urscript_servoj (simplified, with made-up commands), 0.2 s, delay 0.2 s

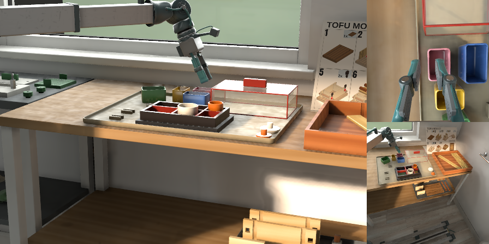R joints 36 90 217 229 -21 -75 -124, 779 -635 84, 0 -43 -90, -100 -1 1, 24. Torso joints 640. Base. Camera -1052 -1285 467, 90 36 -27, 37 -93 0
servoj([0.6353, 1.5696, 0.217, 0.229, -0.3638, -1.3138, -2.1691])
rq_move(190)
set_torso([0.640])
set_base([0.000, 0.000, 0.0000])

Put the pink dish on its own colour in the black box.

servoj([0.6354, 1.5479, 0.218, 0.229, -0.3652, -1.2930, -2.1620])
